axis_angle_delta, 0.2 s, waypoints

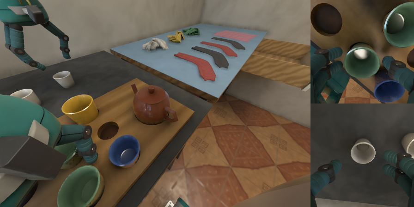R 612 -68 904, 12 4 -99, -27 96 0, 61, tips 0 -40 145, 12 38 146, -12 39 146. L 252 3 854, 0 0 -100, 72 -69 1, 59, tips 0 39 146, 12 -37 146, -12 -37 147. Base. Head -46 46. Camera 164 -58 1035, 49 -50 -72, -72 -70 0

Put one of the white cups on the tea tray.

right position: 0.0 0.0 0.0; gripper: 6.1; thumb: 0.0 0.0 0.0; index: 0.0 0.0 0.0; middle: 0.0 0.0 0.0
left position: 0.0 0.0 0.0; gripper: 6.2; thumb: 0.0 0.1 0.0; index: 0.0 -0.2 0.0; middle: 0.0 -0.2 0.0
base: 0.0 0.0 0.0
